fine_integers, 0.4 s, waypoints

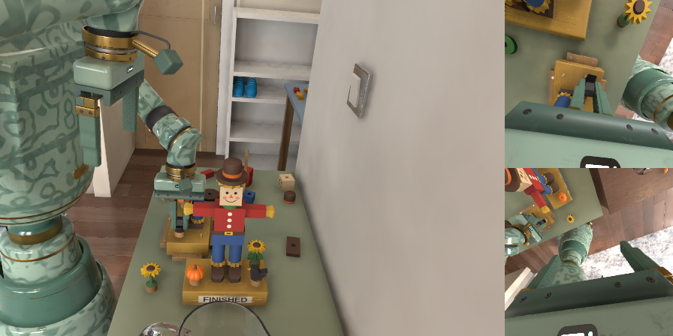R 361 -243 394, -9 0 -100, 0 -100 0, 110. L 390 -17 78, 2 -14 -99, -99 -17 1, 15. Base. Camera 604 -717 635, -7 88 -48, 99 12 8
36104,-24306,39446,-31365,-20,1381,11000,39044,-1658,7761,23239,-19588,1637,1537,0,0,0

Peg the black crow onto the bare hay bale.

36116,-24308,39434,-31367,-19,1387,11000,39029,-1682,7053,23236,-19582,1658,941,-2,-6,-2
